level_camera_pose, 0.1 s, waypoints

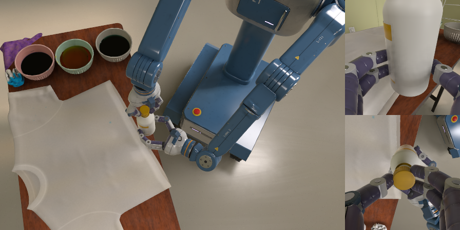R -20 939 443, -1 100 1, 84 0 54, 20, tips 0 -19 145, 12 18 146, -12 18 146. L -14 1063 436, -87 14 48, 48 3 87, 49, tips 0 43 145, 12 -24 146, -12 -22 146. Camera 1886, 6 91 42, 100 -7 0
R495735361499600501584500554020t500500500i500500500m500500500 L496766359413514548548503587049t500500500i500500500m500500500

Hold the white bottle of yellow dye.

R495735361499600501566500575006t500528486i500476490m500478490 L496766359413514548548503587034t500467492i500527489m500526490
